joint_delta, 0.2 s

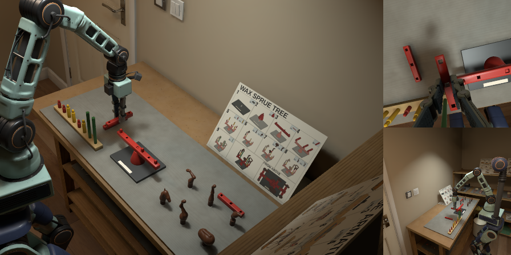R joints -25 24 -5 114 3 41 6, 443 157 143, 1 1 -100, 20 -98 0, 17. Torso joints 370. Base. Camera -69 -1048 1164, 45 63 -63, 85 -53 8

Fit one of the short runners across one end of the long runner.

R522478491526498500484483 B500500500
